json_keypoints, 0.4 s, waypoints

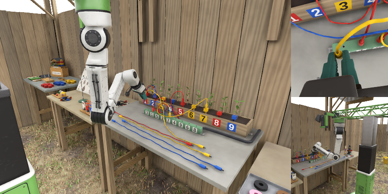R 762 145 149, 60 6 -80, 1 -100 -6, 12. Base. Camera -93 -712 538, 68 67 -30, 70 -72 -2
{"arm": {"points": [690.0, 137.9, 245.3, 761.4, 160.5, 150.2, 761.7, 128.7, 148.2]}, "base": [0.0, 0.0, 0.000]}

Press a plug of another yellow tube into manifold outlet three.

{"arm": {"points": [718.3, 140.4, 190.4, 791.5, 154.0, 95.7, 792.5, 133.5, 95.7]}, "base": [0.0, 0.1, 0.000]}
